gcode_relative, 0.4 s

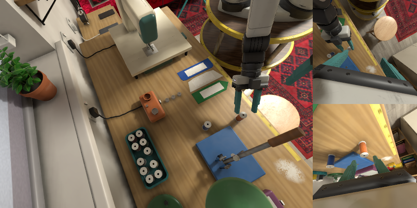R 643 -5 87, 66 24 -71, -34 94 0, 56. L 606 99 272, 0 0 -100, 0 100 0, 110. Camera 948 -223 686, -35 -22 -91, -32 94 -11

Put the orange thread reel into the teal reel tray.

T1 G91 G1 X3.9 Y3.4 Z-3.0
T2 G91 G1 X0.0 Y0.2 Z0.0
